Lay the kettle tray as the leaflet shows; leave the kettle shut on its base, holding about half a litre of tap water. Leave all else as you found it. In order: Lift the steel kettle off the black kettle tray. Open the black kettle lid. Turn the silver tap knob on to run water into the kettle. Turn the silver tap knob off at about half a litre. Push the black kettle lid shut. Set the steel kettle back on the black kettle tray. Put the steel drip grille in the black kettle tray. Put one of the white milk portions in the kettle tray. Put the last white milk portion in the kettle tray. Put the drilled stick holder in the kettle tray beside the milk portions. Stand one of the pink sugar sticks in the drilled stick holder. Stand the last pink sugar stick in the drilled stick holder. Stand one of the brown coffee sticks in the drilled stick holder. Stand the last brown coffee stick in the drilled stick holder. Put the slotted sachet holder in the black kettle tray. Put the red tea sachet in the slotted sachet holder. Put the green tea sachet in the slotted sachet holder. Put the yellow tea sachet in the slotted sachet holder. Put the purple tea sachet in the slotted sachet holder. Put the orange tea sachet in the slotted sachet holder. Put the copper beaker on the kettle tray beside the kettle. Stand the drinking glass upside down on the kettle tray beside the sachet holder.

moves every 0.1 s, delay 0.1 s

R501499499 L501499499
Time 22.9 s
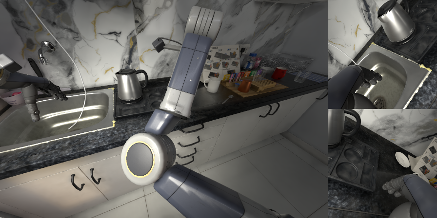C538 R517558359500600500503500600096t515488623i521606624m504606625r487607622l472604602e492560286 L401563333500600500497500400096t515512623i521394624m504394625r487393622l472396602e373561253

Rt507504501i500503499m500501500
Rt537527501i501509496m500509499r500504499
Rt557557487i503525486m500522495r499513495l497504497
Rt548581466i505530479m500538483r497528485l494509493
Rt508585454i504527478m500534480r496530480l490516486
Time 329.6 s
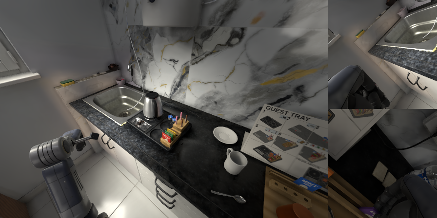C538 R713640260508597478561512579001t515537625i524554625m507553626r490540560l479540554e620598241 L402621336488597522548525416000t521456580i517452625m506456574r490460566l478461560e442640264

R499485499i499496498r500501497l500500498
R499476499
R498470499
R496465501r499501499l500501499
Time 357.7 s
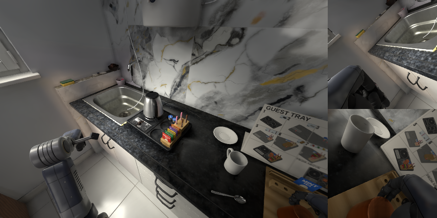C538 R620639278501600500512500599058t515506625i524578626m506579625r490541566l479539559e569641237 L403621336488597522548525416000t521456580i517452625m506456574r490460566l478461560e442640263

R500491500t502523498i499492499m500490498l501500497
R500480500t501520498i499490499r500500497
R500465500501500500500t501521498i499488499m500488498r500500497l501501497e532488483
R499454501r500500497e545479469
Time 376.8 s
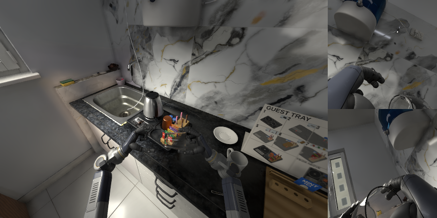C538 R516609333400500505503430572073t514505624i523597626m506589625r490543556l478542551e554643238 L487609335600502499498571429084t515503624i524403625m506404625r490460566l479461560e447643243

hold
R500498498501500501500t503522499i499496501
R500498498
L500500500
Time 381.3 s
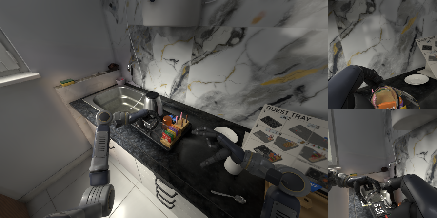C538 R531597316415551516485448584096t515488623i523604625m507606626r490540566l478539560e557642240 L486612361567574495440549437057t515490625i524418625m506418625r489457556l478458551e440630285

L504499517503501518500
L503500517502501518500
L503500518502501518500
L504500518502501518500
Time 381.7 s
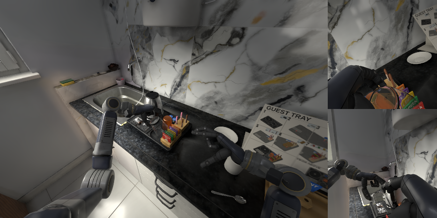C538 R531597316415551515484448584096t515488623i523604625m507606626r490540566l478539560e558642240 L486613369543590496427532439057t515490625i524418625m506418625r489457556l478458551e439621296

L504500517502501518500t503474496
L503501517503501518500
L503504517503501517500
L503519514502500514500
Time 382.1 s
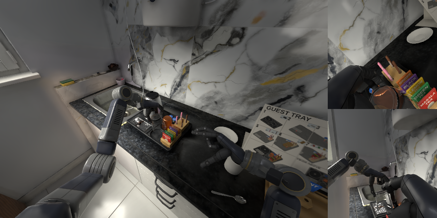C538 R531597316415551515484448584096t515488623i523604625m507606626r490540566l478539560e557642240 L487614377516599498420512441057t515490625i524418625m506418625r489457556l478458551e440611304

L502533509501500510500
L501536504501501506500
L500529501
L500516498
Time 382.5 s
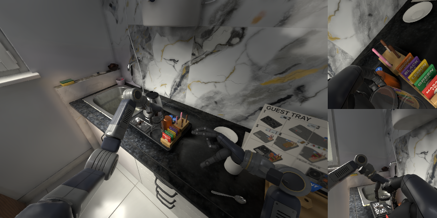C538 R531597316415551515484448584096t515488623i523604625m507606626r490540566l478539560e557642240 L487626382500600500419500442057t516490624i524417625m506418625r489457556l478458551e442610305

L499504498
hold
hold
L499506498
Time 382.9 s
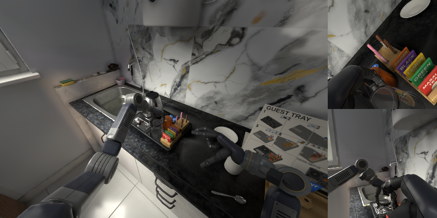C538 R531597316415551515484448584096t515488623i523604625m507606626r490540566l478539560e557642240 L487631382500600500418500442057t516490624i524417625m506418625r489457556l478458551e442612304

L499512498
L499513498
L499510499
L499505499
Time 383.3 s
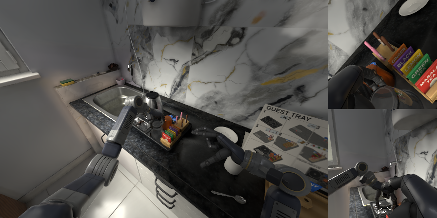C538 R531597316415551515484448584096t515488623i523604625m507606626r490540566l478539560e557642240 L487635382500600500418500442057t516490624i524417625m506418625r489457556l478458551e442614302

hold
hold
Lt501481498i499510499m500508499
L500498498t500494500i500503500m500503500
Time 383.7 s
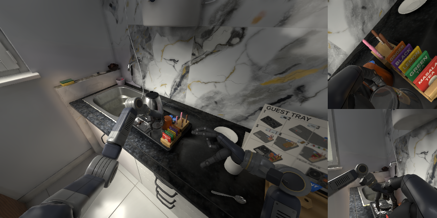C538 R531597316415551515484448584096t515488623i523604625m507606626r490540566l478539560e557642240 L487637382500600500418500442057t516490624i524417625m506418625r489457556l478458551e441614302

Lt500501500i500499500m500499500
L500497499t500502500i500498500m500498500
L500489499t500503500i500497500m500497500
L500482499t500504500i500496500m500496500
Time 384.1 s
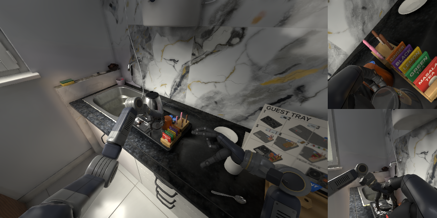C538 R531597316415551515484448584096t515488623i523604625m507606626r490540566l478539560e557642240 L487636382500600500418500442061t516492625i524415626m506416626r489457556l478458551e441614302

L500478499t500508500i500492500m500491500r500500503l501502503
L500475498t500506500r500501504l500501503
L499467498r500502507l501502505
L495461497r500500504l500501503
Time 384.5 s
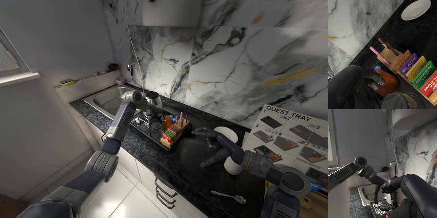C538 R531597316415551515484448584096t515488623i523604625m507606626r490540566l478539560e557642240 L487626382500600500418500442077t516500625i524408626m506408626r490458559l478459554e442611305

L484464493r500499503
L471471488t500499500r500500502l500500502
L462478485r500500502
L460483484
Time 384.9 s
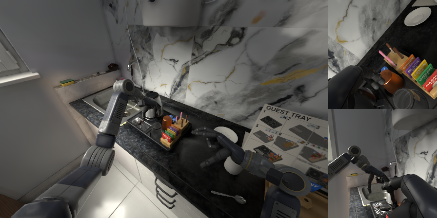C538 R531597316415551515484448584096t515488623i523604625m507606626r490540566l478539560e557642240 L478611379500600501418500442078t515500625i524407626m506407626r490459564l478460557e438606307

L467488485499500500500r500501501l501500502e481500496
Re505499499 L476491489r500501501
R501500499 L487495494
hold
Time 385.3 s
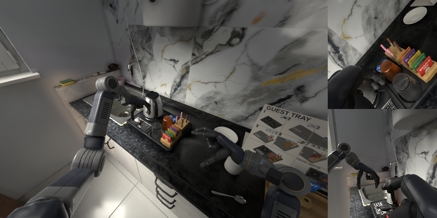C538 R531597316415551515484448584096t515488623i523604625m507606626r490540566l478539560e558642239 L465607373500600500419500442077t516499625i524407626m506407626r490459565l479461559e431607306

Lr500500501
hold
hold
hold
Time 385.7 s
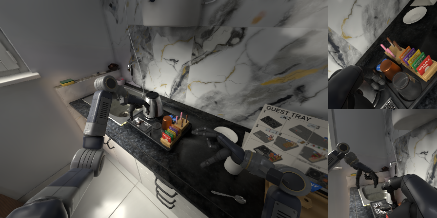C538 R531597316415551515484448584096t515488623i523604625m507606626r490540566l478539560e558642239 L465607373500600500418500442077t516499625i524407626m506407626r490459566l479460559e430606306

hold
hold
hold
hold
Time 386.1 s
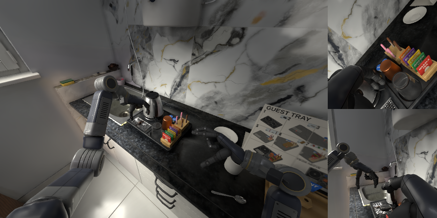C538 R531597316415551515484448584096t515488623i523604625m507606626r490540566l478539560e558642239 L465607373500600500418500442077t516499625i524407626m506407626r490459566l479460559e430606306

hold
hold
hold
hold
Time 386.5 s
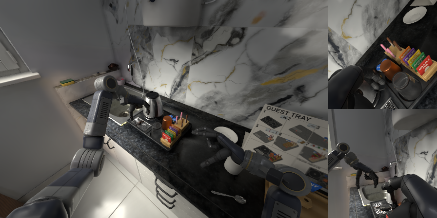C538 R531597316415551515484448584096t515488623i523604625m507606626r490540566l478539560e558642239 L465607373500600500418500442077t516499625i524407626m506407626r490459566l479460559e430606306

done
